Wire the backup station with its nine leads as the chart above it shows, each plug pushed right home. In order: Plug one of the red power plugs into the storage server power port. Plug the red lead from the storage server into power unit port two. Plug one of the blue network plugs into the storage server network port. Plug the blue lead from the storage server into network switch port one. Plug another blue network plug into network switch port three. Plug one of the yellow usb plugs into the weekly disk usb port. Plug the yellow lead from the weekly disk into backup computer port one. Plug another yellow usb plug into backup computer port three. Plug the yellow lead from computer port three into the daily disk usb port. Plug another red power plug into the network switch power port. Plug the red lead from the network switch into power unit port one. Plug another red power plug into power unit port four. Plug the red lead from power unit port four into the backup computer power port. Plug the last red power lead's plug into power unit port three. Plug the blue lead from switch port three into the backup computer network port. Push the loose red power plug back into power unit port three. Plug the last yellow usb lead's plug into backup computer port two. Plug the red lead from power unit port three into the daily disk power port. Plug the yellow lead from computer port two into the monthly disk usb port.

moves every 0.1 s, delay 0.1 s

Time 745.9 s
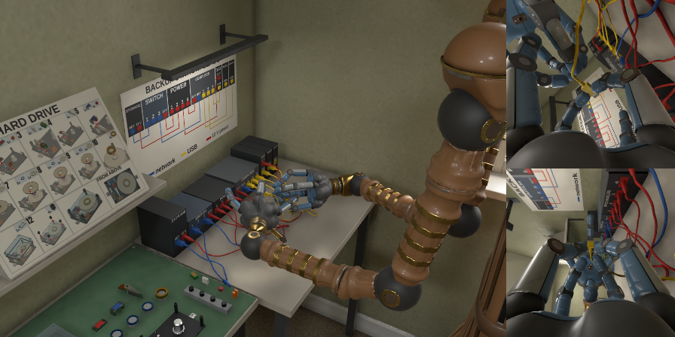C530 R515724598401500483512570430025t500477679i523500679m500522678r476500679e635698523 L503724598510500599500600500010t500515661i615500677m500485661r384500677e581710470

R491499496m500501501
R495499498
Rm500501500
R501499500
Rt500504500i497500500m500497500r503500500 L501499500
Rt500506500i495500500m500495500r505500500
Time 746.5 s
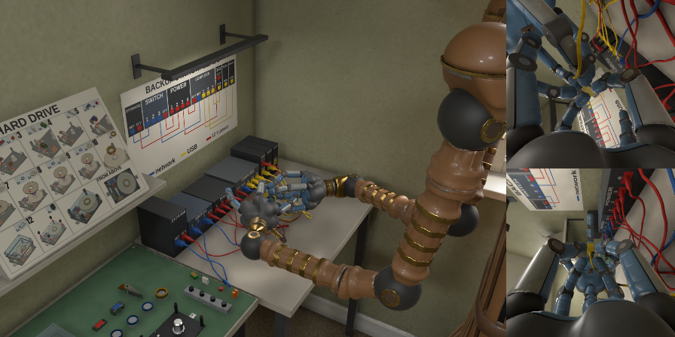C530 R511724597401500483512570430026t500477679i523500679m500523679r477500679e633697523 L504724598511500599500600500010t500515661i615500677m500485661r384500677e581710470

Rt500506500i495500500
Rt500506500i495500500m500494500r505500500
Rt500506500i495500500m500495500r505500500
Rt500506500i495500500m500494500r505500500
Ri494500500m500494500r506500500
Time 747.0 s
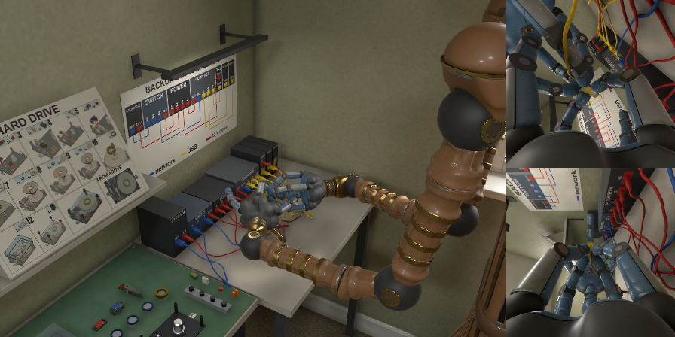C530 R511724597401500483512570430010t500486680i516500679m500516679r483500679e633697523 L503724598511500599500600500010t500515661i615500677m500485661r384500677e581710470

Rt500500499i494500500m500494500r506500500
Ri494500499m500499499r506500499
Ri492500499r502500499
Ri491500500
Ri491500500
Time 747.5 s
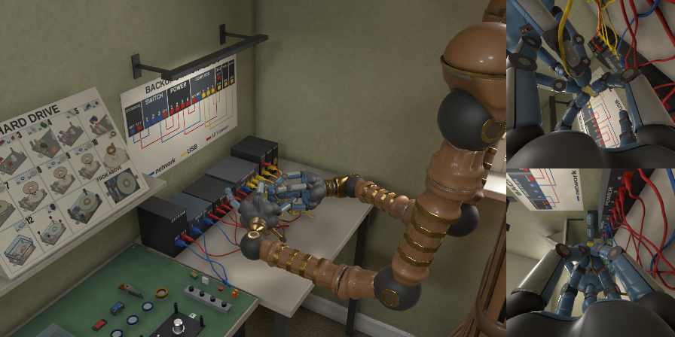C530 R512724597401500483512570430008t500486679i511500681m500514680r487500680e634697523 L503724598510500599500600500010t500515661i615500677m500485661r384500677e581710470

Rt500504498i489500496m500494497r507500496
Rt500511494i483500487m500484491r518500490
Rt500517490i474500479m500475484r527500483
R500499499500500501500t500518489i471500477m500473482r530501481
Rm499475483
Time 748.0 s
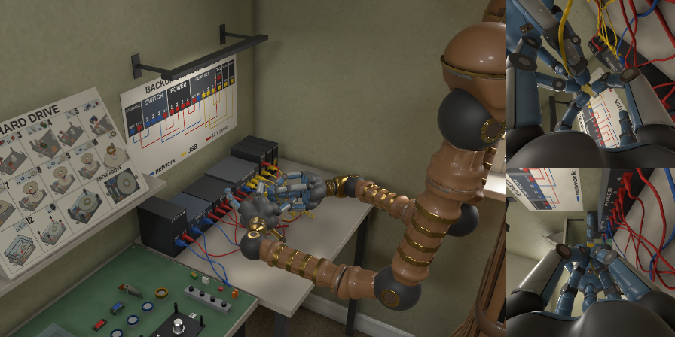C530 R512724597401501484512570430000t500491677i509500681m502510678r489498679e633697523 L503724598510500599500600500010t500515661i615500677m500485661r384500677e581710470

Rr527502482
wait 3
Lt500493496m500511493
Lt500500501m500501500
Lt500501500m500499500
Lt500502500m500499500
Lt500503499m500499499
